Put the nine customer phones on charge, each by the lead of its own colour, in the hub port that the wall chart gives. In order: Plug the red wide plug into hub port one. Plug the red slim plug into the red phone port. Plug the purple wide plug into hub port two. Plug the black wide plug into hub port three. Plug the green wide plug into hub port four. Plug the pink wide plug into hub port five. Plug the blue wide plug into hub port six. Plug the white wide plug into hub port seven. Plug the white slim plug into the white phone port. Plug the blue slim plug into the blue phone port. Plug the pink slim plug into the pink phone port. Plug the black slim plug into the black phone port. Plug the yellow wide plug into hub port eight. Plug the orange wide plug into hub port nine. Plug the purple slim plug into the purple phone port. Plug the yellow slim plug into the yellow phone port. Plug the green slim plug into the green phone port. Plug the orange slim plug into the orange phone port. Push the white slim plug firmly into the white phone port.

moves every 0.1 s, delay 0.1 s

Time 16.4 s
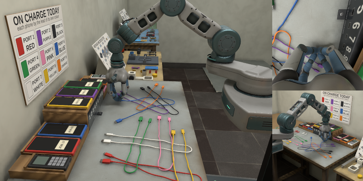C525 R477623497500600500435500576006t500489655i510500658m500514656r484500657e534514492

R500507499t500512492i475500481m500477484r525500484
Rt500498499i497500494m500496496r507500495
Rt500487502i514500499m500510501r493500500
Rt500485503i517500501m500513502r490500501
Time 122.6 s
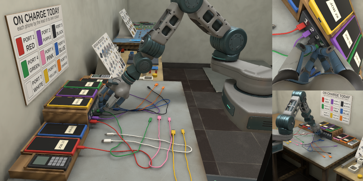C525 R463618467435576497489494599011t500480659i507500656m500510657r491500656e545510477

hold
hold
R493499500
R492499500
hold
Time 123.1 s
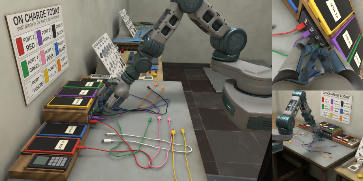C525 R462618467435576497488494599011t500480659i507500656m500510657r491500656e545510477

hold
R491499500
R490499500
hold
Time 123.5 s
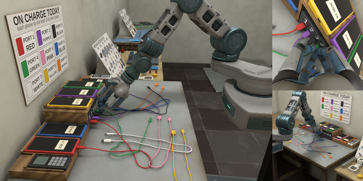C525 R462618467435576497488495599011t500480659i507500656m500510657r491500656e545510477

hold
hold
hold
hold
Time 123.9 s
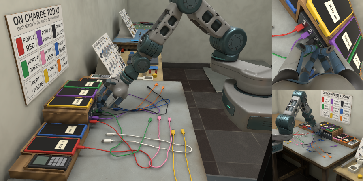C525 R461618467435576497488495599011t500480659i507500656m500510657r492500656e544510477

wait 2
R497500500
hold
R498500500
R500500500
R501500500
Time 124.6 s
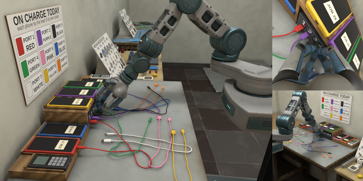C525 R460618467434575497489494599011t500480659i507500656m500510657r492500656e544510477

hold
Rt500525486i473500480m500469478r528500480
Rt500519490i481500487m500476485r520500487
Rt500516492i485500491m500481489r516500491
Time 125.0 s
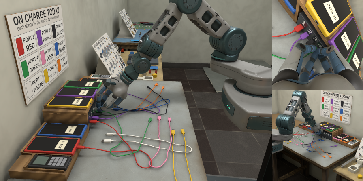C525 R460618467434575497489494599011t500480659i507500656m500510657r492500656e544510477

Rt500514493i488500492m500484490r513500492
R500499500501500501500t500506496i500500497m500496495r501500497
R500498499501500503500t500495498i515500500m500512499r486500500
R500497499500500505500t500491499i521500501m500518500r479500501
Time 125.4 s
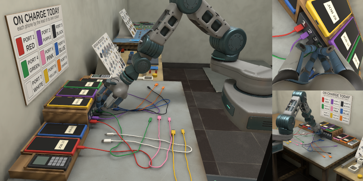C525 R460618467434575497489494599012t500480659i509500656m500511658r491500656e544510477

R501496499500500506500t500489500r478500502
R500495498500500508500t500493501i515500503r487500502
R500495498503499507500t500498500i514500503r496500500
R502496498508496503500i514500504
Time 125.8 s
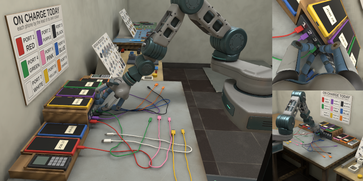C525 R461616466427569498489492599039t500470658i521500654m500528658r470500657e545511475

R503497497512492500500i512500504r501500500
R503497496514490500500i511500503
R504498496515490500500
R505498496516490500500i508500502
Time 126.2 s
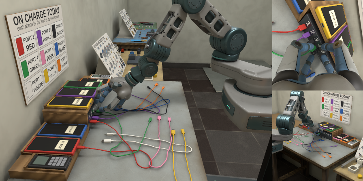C525 R462615465426567501480477595040t500470657i530500657m500529658r471500657e546510472

R504497496513491501500
R503499498507495500500i501500501
R501501500i495500499
Ri493500499
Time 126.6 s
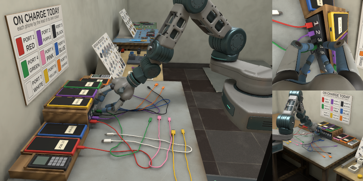C525 R464614464425566504469461587040t500470657i537500659m500529658r471500658e547509469

hold
R501500500503498501500
R503499498509494502500i498500499
R504499497512492502500
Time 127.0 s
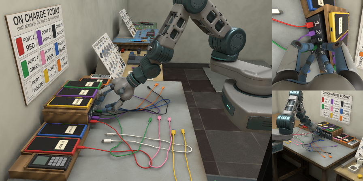C525 R464615464425566504468459586040t500470657i530500658m500529658r471500658e547509469

R504502498511492502500
R503506499507494502500
R500509499503497501500
R499510500t500505500i495500500m500495500r505500500
